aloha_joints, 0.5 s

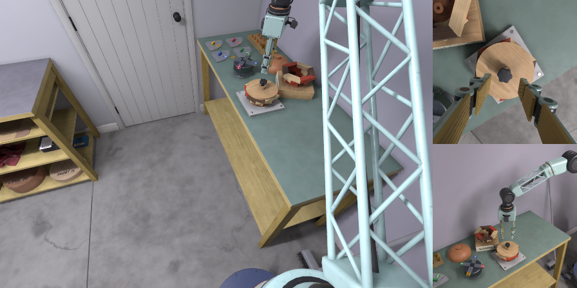R joints -3 54 63 0 62 112, 1021 48 234, 1 0 -100, -94 33 -1, 57. Torso joints 223. Base. Camera 54 217 795, 62 6 -78, 9 -100 0
[-0.047, 0.941, 1.107, 0.005, 1.087, 1.955, 0.32, 0.223, 0.000, 0.000, 0.000]

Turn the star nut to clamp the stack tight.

[-0.047, 0.929, 1.083, 0.005, 1.128, 1.954, 0.32, 0.222, 0.000, 0.000, 0.000]
